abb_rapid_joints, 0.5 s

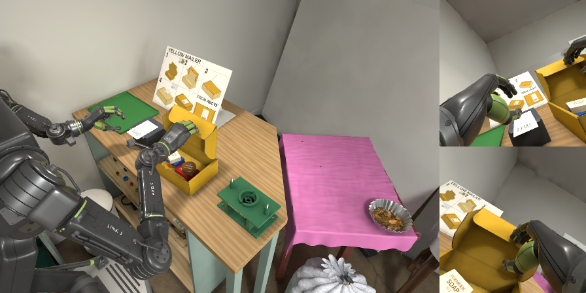R joints 25 36 -47 119 -23 -49 69, 542 -101 183, 70 21 -68, 68 6 73, 49, tips 15 14 124, 21 80 125, 4 75 124, -12 80 122, -27 82 109. L joints 23 65 -72 134 -61 -58 118, 425 164 171, 77 -32 -55, -59 -3 -81, 32, tips 15 -23 125, 23 -71 125, 6 -70 125, -10 -40 67, -21 -39 60. Torso joints 468. Base. Camera 20 -778 883, 54 52 -67, 69 -72 0
T_ROB_R: MoveAbsJ [25.2,35.7,-46.7,119.0,-22.8,-49.4,68.9], vmax, fine, tool0;
T_ROB_R: g_MoveTo 48.5;
T_ROB_R: Set_thumb [15.1,13.9,124.2];
T_ROB_R: Set_index [21.1,79.6,125.4];
T_ROB_R: Set_middle [3.9,75.3,124.4];
T_ROB_R: Set_ring [-12.3,79.6,121.5];
T_ROB_R: Set_little [-27.3,82.0,108.8];
T_ROB_L: MoveAbsJ [23.2,64.6,-71.7,133.7,-60.6,-57.7,117.8], vmax, fine, tool0;
T_ROB_L: g_MoveTo 32.3;
T_ROB_L: Set_thumb [15.1,-23.1,124.7];
T_ROB_L: Set_index [23.3,-70.6,125.2];
T_ROB_L: Set_middle [6.4,-70.3,125.5];
T_ROB_L: Set_ring [-9.8,-40.2,66.5];
T_ROB_L: Set_little [-21.3,-38.9,60.1];
Set_torso [468.0];
Set_base [0.0,0.0,0.0];

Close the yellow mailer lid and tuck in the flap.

T_ROB_R: MoveAbsJ [43.1,34.4,-47.2,123.2,6.5,-74.6,55.7], vmax, fine, tool0;
T_ROB_R: g_MoveTo 50.6;
T_ROB_R: Set_thumb [15.0,13.8,124.1];
T_ROB_R: Set_middle [4.1,80.4,125.2];
T_ROB_R: Set_ring [-13.1,79.1,122.2];
T_ROB_R: Set_little [-27.4,81.8,108.8];
T_ROB_L: MoveAbsJ [23.2,64.5,-71.8,133.6,-60.7,-57.7,118.0], vmax, fine, tool0;
T_ROB_L: g_MoveTo 32.1;
T_ROB_L: Set_thumb [15.3,-23.1,124.7];
T_ROB_L: Set_index [23.3,-70.7,125.2];
T_ROB_L: Set_middle [6.4,-70.1,124.8];
T_ROB_L: Set_little [-21.0,-38.9,60.2];
